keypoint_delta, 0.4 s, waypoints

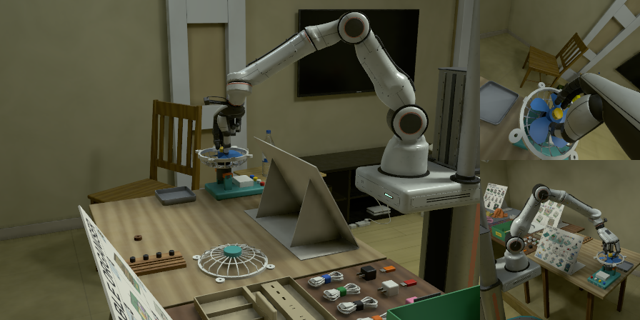R -70 443 1854, -2 100 5, -29 -5 96, 48, tips 21 32 177, 33 101 178, 9 101 178, -14 57 94, -30 56 84. Base. Camera 631, 0 26 97, 100 1 0

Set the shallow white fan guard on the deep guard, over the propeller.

R501478495504501487495500513t500494500i500507500m500507500r500500500l501500500 B500500500
